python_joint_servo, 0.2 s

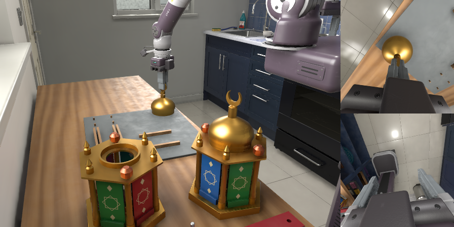R joints 13 2 18 125 0 34 -13, 330 -248 328, 0 0 -100, 0 -100 0, 94. L joints 18 63 18 57 0 42 -168, 549 346 124, 0 0 -100, -50 87 0, 5. Torso joints 857. Base. Camera -482 730 464, 85 -35 -39, -38 -93 0
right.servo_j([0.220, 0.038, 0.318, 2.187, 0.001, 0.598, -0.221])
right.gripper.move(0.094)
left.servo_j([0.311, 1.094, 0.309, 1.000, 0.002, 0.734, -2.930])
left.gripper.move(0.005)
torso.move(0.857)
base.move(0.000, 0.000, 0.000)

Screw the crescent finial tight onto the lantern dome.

left.servo_j([0.311, 1.098, 0.307, 0.997, 0.002, 0.738, -2.929])
left.gripper.move(0.041)
